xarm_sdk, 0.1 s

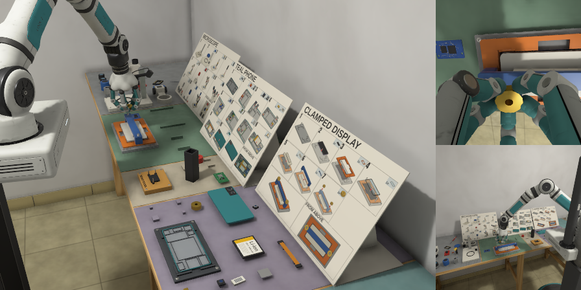R 319 576 102, 8 18 -98, -74 -64 -18, 22, tips 0 -18 146, 19 -6 146, 12 16 146, -12 16 146, -18 -6 146. Base. Camera 369 -1043 747, 16 88 -46, 98 -18 -1
arm.set_servo_cartesian([319.0, 576.2, 102.0, -169.8, 4.5, -48.3])
arm.set_gripper_position(119)
arm.move_thumb(0.0, -18.0, 145.9)
arm.move_index(18.9, -5.5, 146.2)
arm.move_middle(11.5, 15.8, 145.9)
arm.move_ring(-11.7, 15.7, 146.2)
arm.move_little(-17.7, -5.6, 146.0)
base.move(0.0, 0.0, 0.0)

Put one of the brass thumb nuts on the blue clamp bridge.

arm.set_servo_cartesian([314.7, 605.5, 98.7, -176.6, 1.1, -40.1])
arm.set_gripper_position(39)
arm.move_thumb(0.0, 2.2, 133.5)
arm.move_index(-8.3, 6.0, 127.1)
arm.move_middle(-5.6, -7.6, 127.6)
arm.move_ring(9.3, -5.3, 126.2)
arm.move_little(10.3, -1.5, 127.0)
base.move(0.0, -0.1, 0.0)
